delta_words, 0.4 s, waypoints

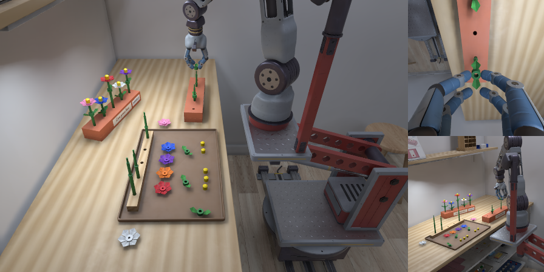R -30 503 1208, 1 99 17, -100 0 4, 15, tips 18 -15 146, 18 16 146, -18 14 146, -18 -15 146. Base. Camera 658, 1 60 80, 100 -1 0

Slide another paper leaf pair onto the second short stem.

R right 1 down 10 close 3t500501500i500498499m500501500r500499500 B500500500
